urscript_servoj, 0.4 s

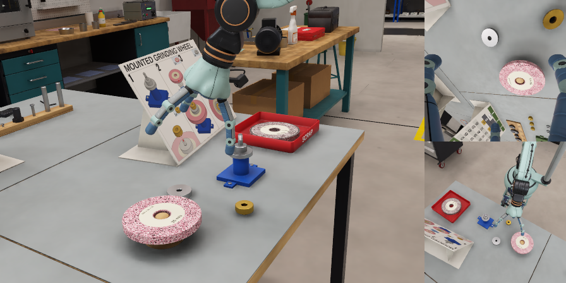R joints -15 6 102 -4 38 -111, 516 134 185, 41 11 -91, -58 80 -17, 142, tips 0 -92 141, 79 46 141, -80 46 141. Torso joints 207. Base. Camera 94 827 476, 44 -82 -37, -89 -45 -5
servoj([-0.2605, 0.1088, 1.7716, -0.0706, 0.6558, -1.9386])
rq_move(0)
set_thumb([0.000, -0.092, 0.141])
set_index([0.079, 0.046, 0.141])
set_middle([-0.080, 0.046, 0.141])
set_torso([0.207])
set_base([0.000, 0.000, 0.0000])

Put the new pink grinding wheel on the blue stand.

servoj([-0.3941, 0.4010, 1.4418, -0.0704, 0.9982, -1.8182])
set_index([0.079, 0.046, 0.142])
set_middle([-0.079, 0.045, 0.141])
